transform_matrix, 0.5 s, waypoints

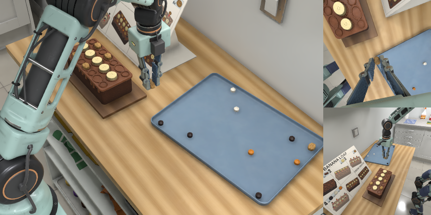R 502 194 138, 1 -1 -100, 100 -7 1, 18. Base. Camera -61 -625 1066, 41 56 -72, 81 -59 0
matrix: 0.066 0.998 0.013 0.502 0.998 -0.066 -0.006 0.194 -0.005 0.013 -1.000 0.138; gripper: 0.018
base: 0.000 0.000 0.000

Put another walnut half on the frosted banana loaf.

matrix: 0.013 1.000 0.002 0.439 1.000 -0.013 0.002 0.299 0.002 0.002 -1.000 0.141; gripper: 0.016
